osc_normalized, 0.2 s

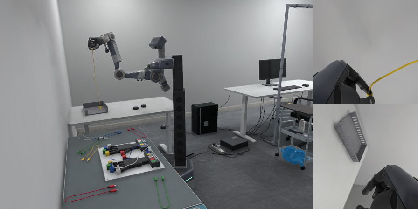R 323 -449 1073, 20 -61 -77, 95 31 0, 11, tips 15 28 124, 15 65 125, 6 44 74, -10 40 66, -21 39 59. L 497 512 1448, -20 92 -34, -98 -22 0, 0, tips 16 -37 124, 15 -59 127, 7 -44 64, -10 -42 57, -22 -42 52. Base. Camera -83 2142 1451, 8 -96 -25, -100 -7 -4

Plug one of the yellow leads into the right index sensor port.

[-0.006, 0.011, 0.007, 0.000, 0.000, 0.000, 0.77, 0.000, 0.000, 0.000, 0.000, 0.000, 0.000, 0.000, 0.000, 0.000, 0.000, 0.000, 0.000, 0.000, 0.000, 0.000, -0.008, 0.015, -0.003, 0.000, 0.000, 0.000, 1.00, -0.014, 0.007, 0.000, 0.000, 0.000, 0.000, 0.000, 0.000, 0.000, 0.000, 0.000, 0.000, 0.000, 0.000, 0.000, -0.151, 0.270, -0.110]
